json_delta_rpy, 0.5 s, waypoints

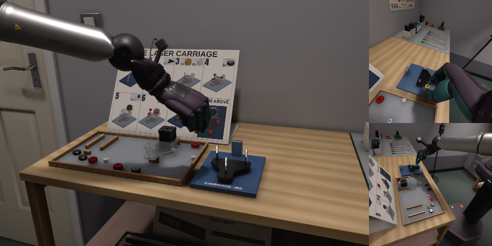R 607 -186 127, 39 2 -92, 9 -100 2, 3, tips 16 33 124, 16 58 125, 7 44 67, -10 41 60, -21 40 54. Camera -26 -503 388, 83 46 -33, 48 -88 -2

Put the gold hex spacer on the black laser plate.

{"arm": {"position": {"x": -16.5, "y": -78.5, "z": -27.6}, "rotation": {"roll": 1.0, "pitch": -3.0, "yaw": -11.3}, "grip": 0.01, "thumb": {"thumb_x": 0.9, "thumb_y": 3.4, "thumb_z": -0.8}, "index": {"index_x": 0.6, "index_y": -3.9, "index_z": -1.1}, "middle": {"middle_x": -0.1, "middle_y": 0.0, "middle_z": 0.2}, "ring": {"ring_x": -0.2, "ring_y": 0.5, "ring_z": -0.4}, "little": {"little_x": -0.2, "little_y": 0.8, "little_z": -0.9}}}
